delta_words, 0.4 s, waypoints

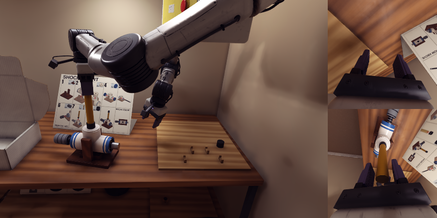R -273 231 686, 0 100 -1, -38 1 92, 45. L -39 409 815, -26 94 21, -74 -34 58, 60. Base. Camera 539, 2 39 92, 100 -6 0

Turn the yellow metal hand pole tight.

R left 1 close 40 L right 0 B500500500
